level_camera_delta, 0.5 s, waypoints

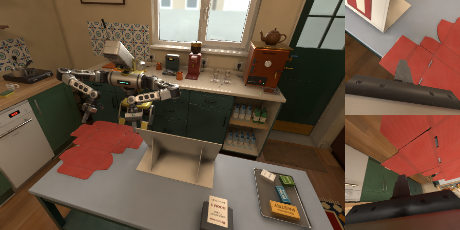R -623 714 999, -39 79 -47, 77 1 -63, 0. L -236 714 897, 11 79 -60, -98 0 -18, 0. Base. Camera 800, 1 54 84, 100 -3 0

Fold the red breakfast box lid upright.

R483499427 L419503520500555500542 B500500500
